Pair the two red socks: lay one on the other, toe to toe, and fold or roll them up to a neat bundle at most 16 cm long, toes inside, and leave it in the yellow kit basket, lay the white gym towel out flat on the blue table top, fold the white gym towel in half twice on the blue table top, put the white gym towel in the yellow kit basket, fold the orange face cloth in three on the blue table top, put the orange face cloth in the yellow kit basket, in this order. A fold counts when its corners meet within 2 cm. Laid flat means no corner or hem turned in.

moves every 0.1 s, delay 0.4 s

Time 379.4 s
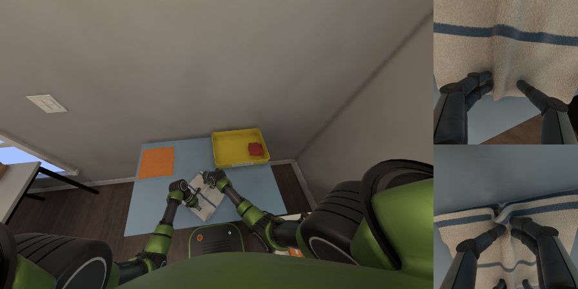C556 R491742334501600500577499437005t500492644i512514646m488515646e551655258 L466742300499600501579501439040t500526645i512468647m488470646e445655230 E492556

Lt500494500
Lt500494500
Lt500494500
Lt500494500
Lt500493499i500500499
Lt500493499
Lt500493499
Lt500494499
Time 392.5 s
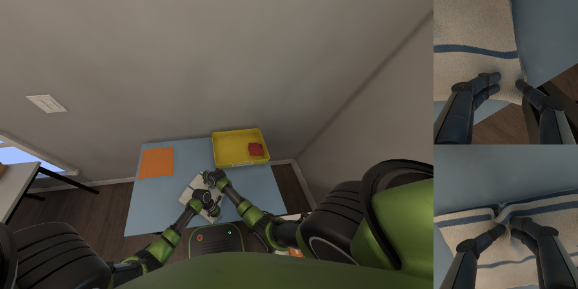C556 R491742334501600499577499437005t500492644i512514646m488514646e551655258 L496739288499600501579502439028t500528648i512484646m488483646e440654229 E492556

L450502516
L454502515
L461502512500500500500
L474502508
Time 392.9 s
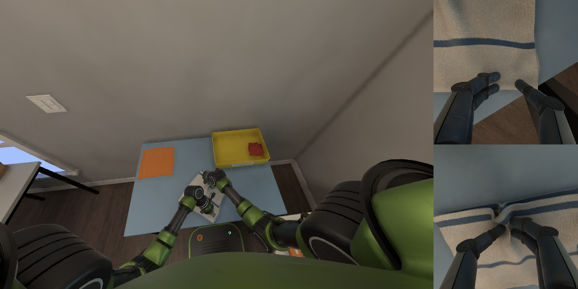C556 R491742334501600499577499437005t500492644i512514646m488514646e551655258 L485736291499600501579501439023t500523646i512483646m488482646e440654226 E492556

L487501504
L496500501500500501500
hold
hold
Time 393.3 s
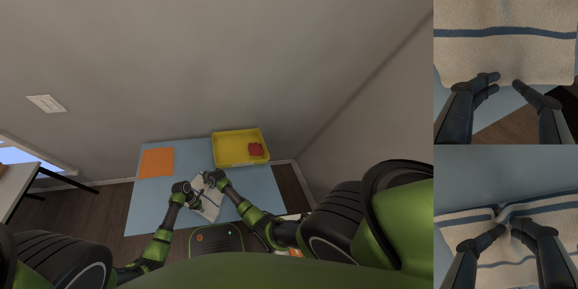C556 R491742334501600499577499437005t500492644i512514646m488515646e551655258 L470736296500600500579500439020t500519646i512483647m488482646e443654226 E492556

L504501500500497501500t500504499i500496500m500496500
L508502501500494501500t500512499i500487500m500487500
L510503502500491500500t500512500
L510504502500491500500
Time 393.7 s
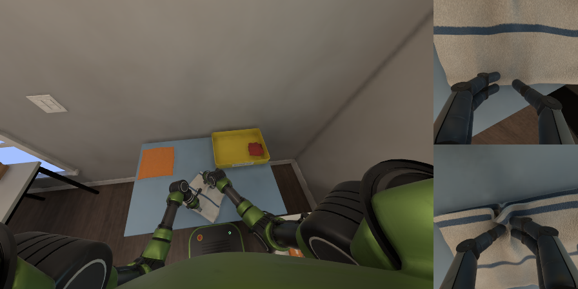C556 R491742334501600499577499437005t500492644i512514646m488514646e551655258 L468736297499600500579501439020t500519646i512483647m488482646e444654226 E492556

L507507501501493500500
L505511501501496500500
L503514500501498500500
L502514500500499500500
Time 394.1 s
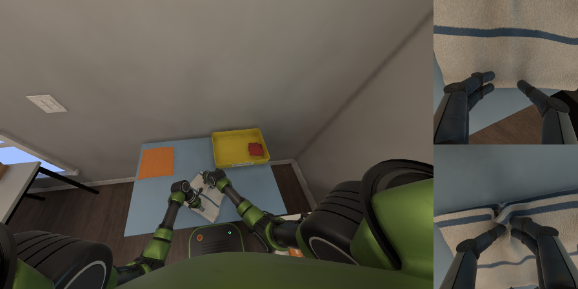C556 R491742334501600499577499437005t500492644i512514646m488515646e551655258 L471737298499600500583501445041t500530645i512472647m488472646e444654227 E492556

L501510499
hold
hold
hold
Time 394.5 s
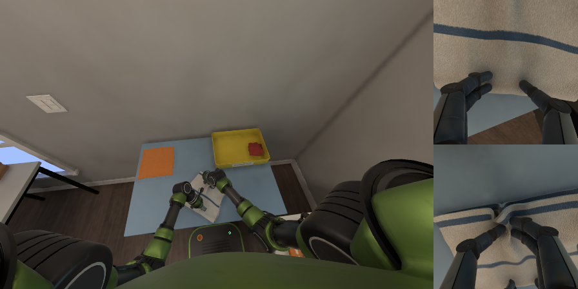C556 R491742334501600499577499437005t500492644i512514646m488515646e551655258 L472741298498600501586502449045t500531646i512470647m488469646e443654227 E492556

Lt500495500i500505500m500504500
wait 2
Lt500495500i500505500m500504500
Lt500495500i500505500m500504500
Lt500495500m500504500
